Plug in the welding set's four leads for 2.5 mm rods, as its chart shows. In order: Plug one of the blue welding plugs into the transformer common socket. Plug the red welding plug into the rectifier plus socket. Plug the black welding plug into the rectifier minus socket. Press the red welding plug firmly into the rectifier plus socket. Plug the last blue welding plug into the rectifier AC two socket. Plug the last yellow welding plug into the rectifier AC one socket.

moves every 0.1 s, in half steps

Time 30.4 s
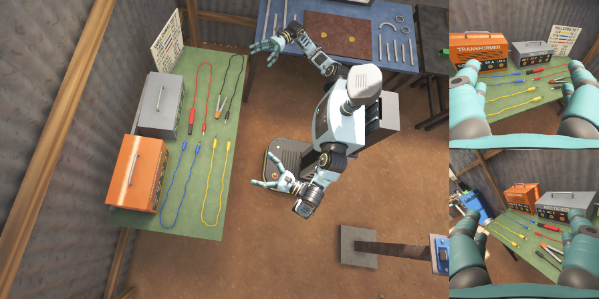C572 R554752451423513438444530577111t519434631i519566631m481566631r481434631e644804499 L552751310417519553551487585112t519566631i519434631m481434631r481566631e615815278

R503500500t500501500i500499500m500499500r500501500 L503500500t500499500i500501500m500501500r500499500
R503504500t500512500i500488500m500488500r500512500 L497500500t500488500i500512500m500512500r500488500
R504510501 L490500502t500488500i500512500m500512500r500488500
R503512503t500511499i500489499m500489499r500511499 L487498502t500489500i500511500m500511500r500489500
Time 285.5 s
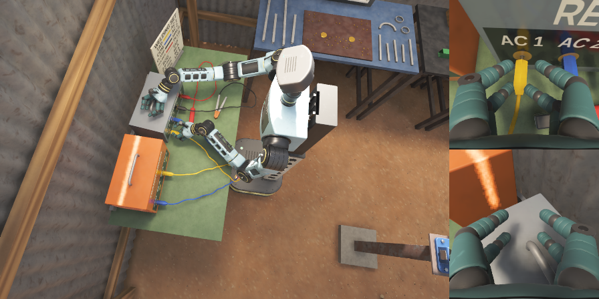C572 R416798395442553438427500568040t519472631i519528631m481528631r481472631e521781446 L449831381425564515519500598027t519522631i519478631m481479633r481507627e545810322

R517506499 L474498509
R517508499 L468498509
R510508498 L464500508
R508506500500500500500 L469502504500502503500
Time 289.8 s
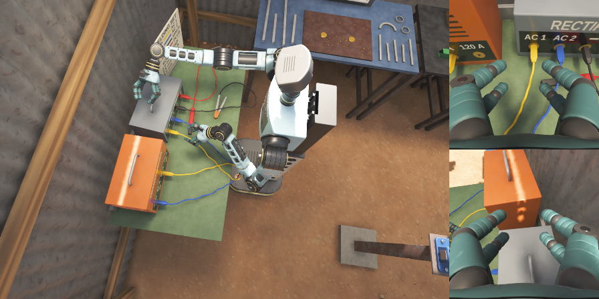C572 R419765394472553420405500532045t519469631i519531631m481531631r481469631e510751442 L470808368424563516521500598046t519531631i519469631m481468631r481531631e556811310

hold
hold
hold
hold
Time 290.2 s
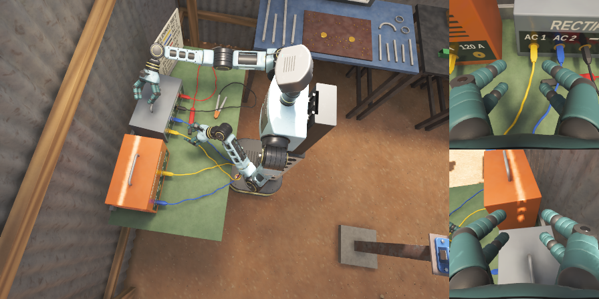C572 R419765394472553420405500532045t519469631i519531631m481531631r481469631e510751442 L470808368424563516521500598046t519531631i519469631m481468631r481531631e556811310

done
